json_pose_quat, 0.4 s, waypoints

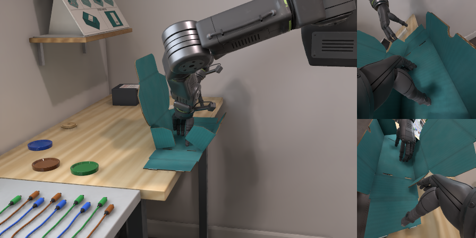R 539 -242 836, -8 -1 -100, 44 90 -5, 81, tips 12 -10 103, 17 92 103, 3 89 106, -10 90 102, -23 87 86. L 482 -27 793, 6 1 -100, -42 91 -2, 81, tips 12 8 104, 17 -86 105, 3 -89 105, -11 -91 102, -23 -87 86. Base. Camera 20 1153 1221, 37 -89 -28, -93 -37 -3
{"right": {"position": [0.539, -0.242, 0.836], "rotation": [0.039, -0.226, -0.973, 0.016], "gripper": 0.081, "thumb": [0.012, -0.010, 0.103], "index": [0.017, 0.092, 0.103], "middle": [0.003, 0.089, 0.106], "ring": [-0.010, 0.090, 0.102], "little": [-0.023, 0.087, 0.086]}, "left": {"position": [0.482, -0.027, 0.793], "rotation": [0.029, -0.214, 0.976, -0.003], "gripper": 0.081, "thumb": [0.012, 0.008, 0.104], "index": [0.017, -0.086, 0.105], "middle": [0.003, -0.089, 0.105], "ring": [-0.011, -0.091, 0.102], "little": [-0.023, -0.087, 0.086]}, "base": [0.000, 0.000, 0.000]}

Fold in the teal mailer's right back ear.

{"right": {"position": [0.537, -0.238, 0.834], "rotation": [0.038, -0.209, -0.977, 0.013], "gripper": 0.080, "thumb": [0.012, -0.011, 0.103], "index": [0.019, 0.089, 0.104]}, "left": {"position": [0.482, -0.025, 0.786], "rotation": [0.027, -0.214, 0.976, 0.002], "gripper": 0.080, "thumb": [0.013, 0.009, 0.103], "index": [0.017, -0.089, 0.104], "little": [-0.024, -0.088, 0.086]}}
